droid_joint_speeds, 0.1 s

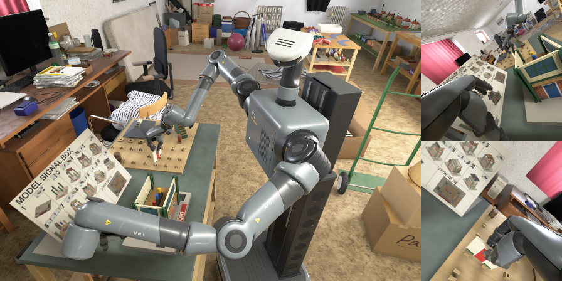R joints 70 101 -103 132 29 -50 99, 501 -346 93, 1 0 -100, 93 -36 1, 1, tips 17 36 123, 24 54 125, 6 53 124, -13 41 58. L joints 54 33 -21 63 93 -82 -61, 683 127 154, 3 -27 -96, -13 95 -27, 96, tips 17 13 122, 29 -106 123, 6 -107 125, -18 -107 121. Torso joints 620. Base. Camera 475 682 829, -20 -80 -57, -97 23 1

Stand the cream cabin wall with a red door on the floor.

[0.08, 0.14, 0.05, 0.10, 0.15, 0.06, -0.25, 1.00, 0.000, 0.000, 0.000, 0.000, 0.000, 0.000, 0.000, 0.000, 0.000, 0.000, 0.000, 0.000, -0.01, 0.00, 0.00, 0.01, 0.00, 0.00, 0.00, 0.00, 0.000, 0.000, 0.000, 0.000, 0.000, 0.000, 0.000, 0.000, 0.000, 0.000, 0.000, 0.000, 0.001, 0.000, 0.000, 0.00]
